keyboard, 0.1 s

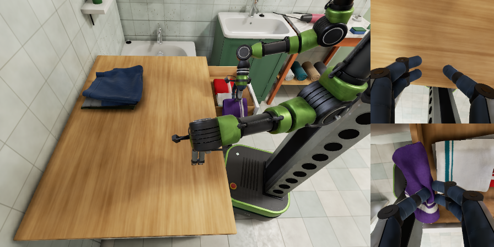R 302 720 757, 0 100 -4, -2 4 100, 2, tips 0 -11 145, 12 8 146, -12 8 145. L 58 611 344, 0 100 0, -6 0 100, 32, tips 0 25 145, 12 -24 147, -12 -24 146. Base. Camera 1564, 3 78 62, 100 -3 0

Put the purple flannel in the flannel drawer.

R> f2 w7 x2 L> x1
